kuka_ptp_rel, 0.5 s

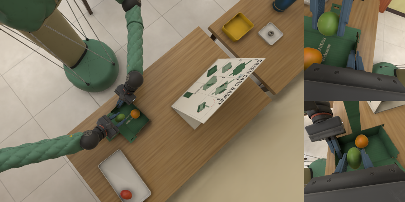R joints 45 67 -71 109 -73 35 -56, 678 -279 847, 23 73 -64, 95 -30 0, 39. L joints 33 13 -57 96 -111 68 -48, 621 -228 803, -17 -72 -67, -97 23 0, 1. Torso joints 756. Camera 847 -243 1759, -7 14 -99, 87 50 0

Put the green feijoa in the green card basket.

R: PTP_REL {A1 -0.83, A2 -3.20, A3 -1.84, A4 -2.92, A5 0.44, A6 0.33, A7 -4.01}
R: GRIP(28.8)
L: PTP_REL {A1 -0.03, A2 0.01, A3 -0.02, A4 0.05, A5 -0.07, A6 -0.02, A7 0.03}
L: GRIP(0.0)
